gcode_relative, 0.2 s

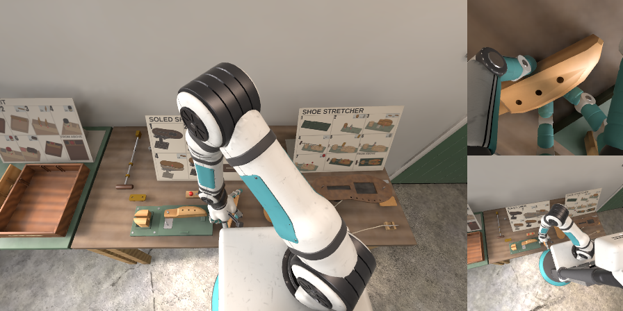R 292 203 21, -4 -17 -98, 21 96 -18, 39, tips 0 -28 147, 111 -36 131, 16 22 147, -15 22 147, -112 -36 130. Base. Camera 11 187 917, 54 -2 -84, -3 -100 0

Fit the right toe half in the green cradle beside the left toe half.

G91 G1 X0.5 Y-0.2 Z1.1 A0.0 B0.0 C0.0 S23.2
M100 (thumb) 0.0 1.9 -1.0
M100 (index) -6.6 2.3 5.6
M100 (middle) -1.3 -3.8 -1.3
M100 (ring) 2.1 -2.1 -1.5
M100 (little) 3.0 1.0 3.0
